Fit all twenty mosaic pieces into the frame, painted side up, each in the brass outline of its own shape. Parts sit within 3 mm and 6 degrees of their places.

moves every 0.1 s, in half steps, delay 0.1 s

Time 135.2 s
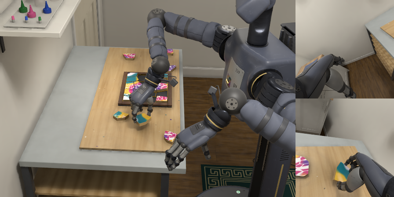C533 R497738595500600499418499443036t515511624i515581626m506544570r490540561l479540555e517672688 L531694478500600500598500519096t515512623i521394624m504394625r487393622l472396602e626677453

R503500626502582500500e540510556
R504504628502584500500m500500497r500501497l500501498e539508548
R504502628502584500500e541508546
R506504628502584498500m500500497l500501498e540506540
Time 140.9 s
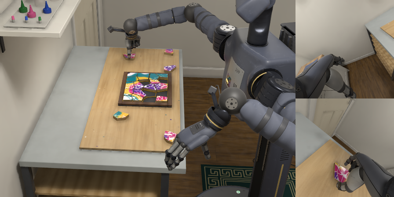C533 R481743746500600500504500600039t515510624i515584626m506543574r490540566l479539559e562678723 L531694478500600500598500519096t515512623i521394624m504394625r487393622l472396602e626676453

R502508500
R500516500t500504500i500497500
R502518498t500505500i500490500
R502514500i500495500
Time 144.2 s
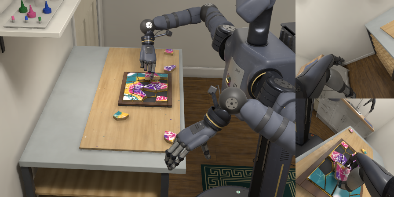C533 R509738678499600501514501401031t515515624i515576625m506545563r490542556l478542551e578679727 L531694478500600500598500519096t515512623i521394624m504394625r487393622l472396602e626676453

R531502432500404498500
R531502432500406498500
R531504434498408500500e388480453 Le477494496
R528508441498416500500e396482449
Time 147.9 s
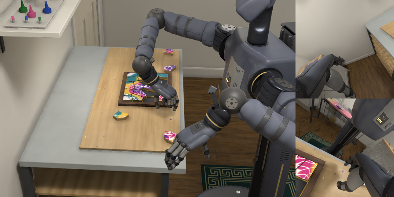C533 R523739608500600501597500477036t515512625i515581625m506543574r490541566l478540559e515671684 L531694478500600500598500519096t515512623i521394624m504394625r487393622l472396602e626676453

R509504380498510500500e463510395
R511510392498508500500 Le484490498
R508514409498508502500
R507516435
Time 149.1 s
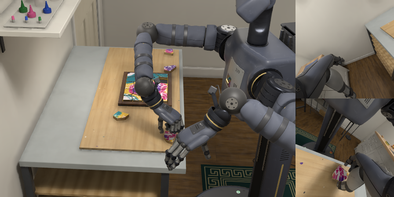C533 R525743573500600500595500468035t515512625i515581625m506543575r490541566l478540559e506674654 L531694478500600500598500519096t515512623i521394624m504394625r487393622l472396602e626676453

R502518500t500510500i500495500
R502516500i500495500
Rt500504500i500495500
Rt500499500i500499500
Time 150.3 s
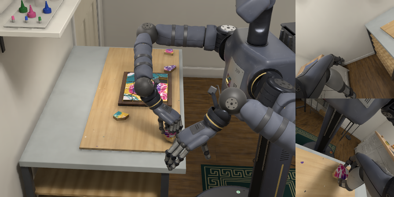C533 R525742573500600499594500467024t515520624i515575625m506543569r490540561l479540555e506674654 L531694478500600500598500519096t515512623i521394624m504394625r487393622l472396602e626676453

R484476562500532500500e517482581
R477486589502544500500m500500497r500501497l500501498e530484609
R471494610502554500500e548490634
R470500618500560500500e565502638
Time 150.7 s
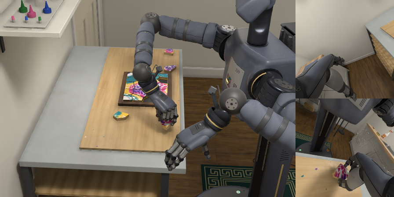C533 R520738588500600500582500443024t515520624i515575625m506543566r490541558l479541553e510670671 L531694478500600500598500519096t515512623i521394624m504394625r487393622l472396602e626676453

R469502622500562500500m500501498r499501499l500501498e581506634
R467502622500564500500e593508623
R469504622502564500500e600514606
R468504620502562500500m500501499r500501499e604516592
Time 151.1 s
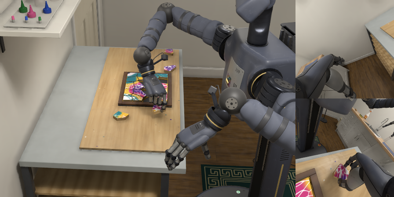C533 R513738614500600499548499412025t515520624i515575625m506544563r490542556l478542551e529670702 L531694478500600500598500519096t515512623i521394624m504394625r487393622l472396602e626676453

R471508610502556500500e592516567
R476510595502548500500
R483512568502534500500
R490514541500520500500
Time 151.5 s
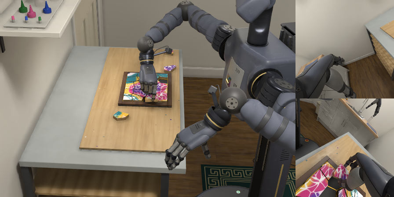C533 R507739636500600500510500401025t515520624i515575625m506545563r490543556l478542551e552674719 L531694478500600500598500519096t515512623i521394624m504394625r487393622l472396602e626676453

R496510519
R501504506502502502500
R502500500
hold
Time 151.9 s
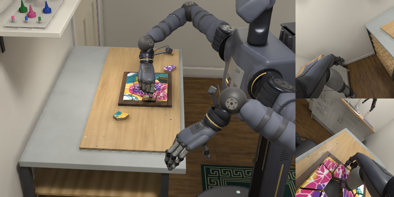C533 R506741640500600500504500400025t515520624i515575625m506545563r490543556l478542551e557676721 L531694478500600500598500519096t515512623i521394624m504394625r487393622l472396602e626676453

hold
hold
R502506500
R500510500
R500514500
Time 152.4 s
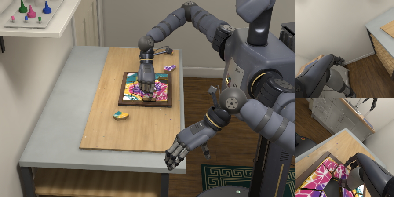C533 R506741640500600500504500400025t515520624i515575625m506545563r490543556l478542551e557675721 L531694478500600500598500519096t515512623i521394624m504394625r487393622l472396602e626676453

R502514502498500500500t500509499i501492499
R502510502t500503500i500497500
R504506502t500499500i500501500
Rt500498500i500502500
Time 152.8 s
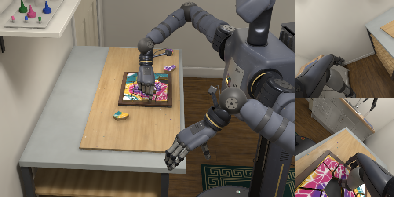C533 R506743640500600499505499400026t515519624i515576625m506545563r490543556l478542551e556676721 L531694478500600500598500519096t515512623i521394624m504394625r487393622l472396602e626676453

Rt500497500i500503500
R502500500
Rt500498500m500499503r500499502l500499501
Rt500498500m500499506r500498506l501497503
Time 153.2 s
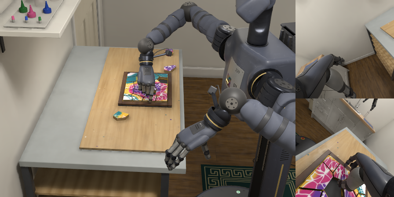C533 R506744640500600499505499400031t515516624i515579625m506545563r490543556l478542551e556676721 L531694478500600500598500519096t515512623i521394624m504394625r487393622l472396602e626676453

Rr500499505l500499504
Rm500500506r500499503l500499503
R502494500m500500506r500500502l500499506
R502486498500498500500t500496500i500504500r500500502
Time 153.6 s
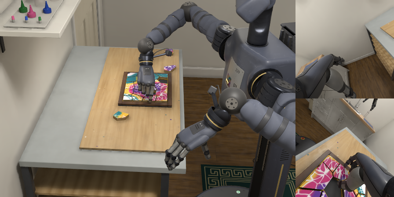C533 R506743640500600500505500400032t515515624i515579625m506544570r490541561l478540555e556676721 L531694478500600500598500519096t515512623i521394624m504394625r487393622l472396602e626676453

R493480489500490500500r500500502l501500504
R477482474500476500500m500500501r500500502
R455488454502458500500t500498500r500500502
R437494432502440500500r500500502e357476401
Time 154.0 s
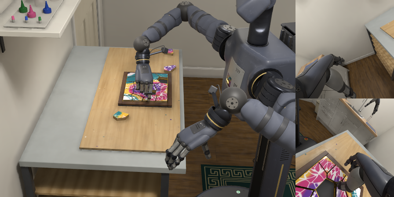C533 R502740636500600500517500401037t515511624i514582625m506544574r490541564l479539559e551674719 L531694478500600500598500519096t515512623i521394624m504394625r487393622l472396602e626676453

R421500416500426500500r500500502e343484366
R414504409500420500500
R422510412500424500500
R436514424500434502500
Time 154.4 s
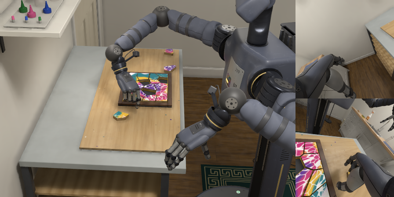C533 R484740619501600500566500424038t515510624i514583625m506544574r490541566l479539560e523671695 L531694478500600500598500519096t515512623i521394624m504394625r487393622l472396602e626676453

R456516446500454502500
R475516469500472502500
R491510489e480512448
R500504498500496502500e491506473
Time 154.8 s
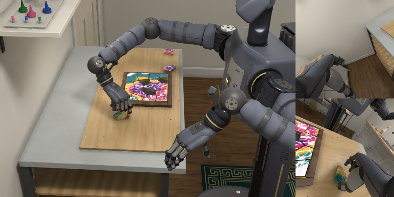C533 R475743608501600500585500448038t515510624i514583625m506544574r490541566l479539560e510676672 L531694478500600500598500519096t515512623i521394624m504394625r487393622l472396602e626676453

Re494506481
R504502502500500500500
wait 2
R502508502
R500514504t500504500i500496500
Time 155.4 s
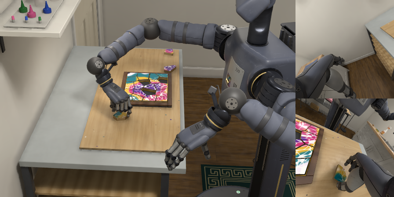C533 R475743608500600500586500448038t515510624i514583625m506544574r490541566l479539560e509675670 L531694478500600500598500519096t515512623i521394624m504394625r487393622l472396602e626676453

R502518502t500505500i500495500
R502514502i500495500
R504508502t500504500i500495500
Rt500504500
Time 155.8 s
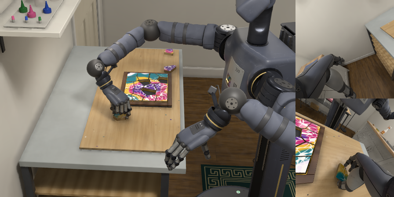C533 R475746609500600500586500448032t515514624i515578625m506544574r490541566l479539560e509677670 L531694478500600500598500519096t515512623i521394624m504394625r487393622l472396602e626676453

Rt501500500i500499500
R502500500t501505499i501495499m500500499r500500499l500500499
R502488500t501509499i502490499m500500497r500500497l500500497
R504472504498502500500t500511498i501488498l501500497e495490490
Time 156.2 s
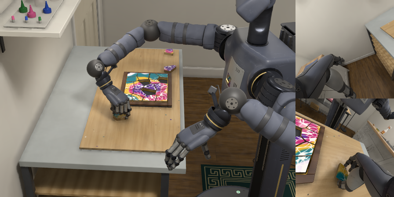C533 R475746608500600500586500448030t515515624i515576625m506544573r490541565l479539559e509677670 L531694478500600500598500519096t515512623i521394624m504394625r487393622l472396602e626676453

R514464515498508500500t500511499m500500497r500500497e505482512
R523466532500514502500t501513498i501488498m500500497r500500497l501501498
R540478558502526500500m500500497l500500498
R553486579500538500500m500500497r500500497l500500498
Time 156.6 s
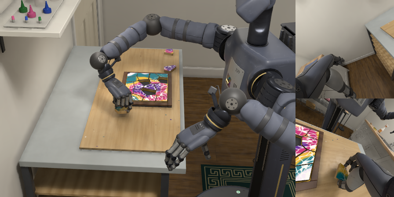C533 R478739613500600500581500442029t515515624i515575625m506544569r490541561l479540556e511673676 L531694478500600500598500519096t515512623i521394624m504394625r487393622l472396602e626676453

R565494598500546500500m500500497l500500498e570494613
R574498607500550500500t500512499m500500497r500501497l500501498e591498617
R576500611500552500500e609508613
R576500611500552498500m500500497r500501498l500501498e621512600
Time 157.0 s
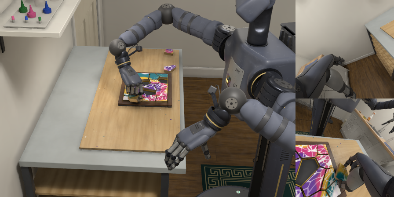C533 R492738634499600500557500418029t515516624i515576625m506544565r490541558l479540553e529671702 L531694478500600500598500519096t515512623i521394624m504394625r487393622l472396602e626676453

R576502611500552498500
R574502609500552500500t501512498m500501498r499501498
R574502611500552500500
R574504609500550498500
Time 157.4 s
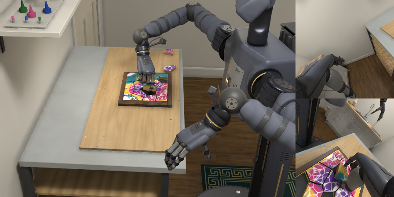C533 R507738657499600500521500402029t515516624i515576625m506545563r490542556l478541552e561676723 L531694478500600500598500519096t515512623i521394624m504394625r487393622l472396602e626676453

R567508600500546498500
R557512584500540500500
R543514560500530500500
R526512537502518498500
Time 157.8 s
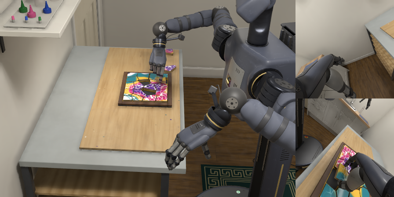C533 R520739676499600499489499401029t515516624i515576625m506545563r490542556l478541551e594683727 L531694478500600500598500519096t515512623i521394624m504394625r487393622l472396602e626676453

R512508517e496506500
R505504506500502500500e484506502
R500502502500500500500
R502500500
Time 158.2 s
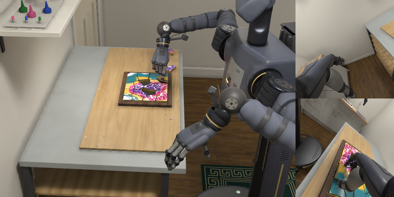C533 R522741680500600500483500401029t515516624i515576625m506545563r490542556l478541551e601685725 L531694478500600500598500519096t515512623i521394624m504394625r487393622l472396602e626676453

hold
R502502498500504500500
R500504498500508500500
R500508500t502512498r500501500l500501499
